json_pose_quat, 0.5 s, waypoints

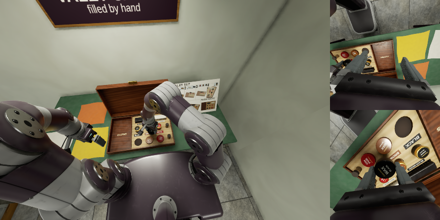R 358 40 936, 1 0 -100, 50 86 0, 55. L 250 322 1125, 1 1 -100, 34 94 1, 94. Base. Head -8 55. Camera 13 -9 1671, 57 -8 -82, -14 -99 0
{"right": {"position": [0.358, 0.040, 0.936], "rotation": [0.005, 0.261, 0.965, 0.001], "gripper": 0.055}, "left": {"position": [0.250, 0.322, 1.125], "rotation": [0.002, 0.174, 0.985, 0.004], "gripper": 0.094}, "base": [0.000, 0.000, 0.000], "head": [-0.140, 0.960]}

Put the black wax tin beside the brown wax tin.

{"right": {"position": [0.327, 0.136, 0.931], "rotation": [0.003, 0.260, 0.966, 0.004], "gripper": 0.049}, "left": {"rotation": [0.003, 0.174, 0.985, 0.003]}}
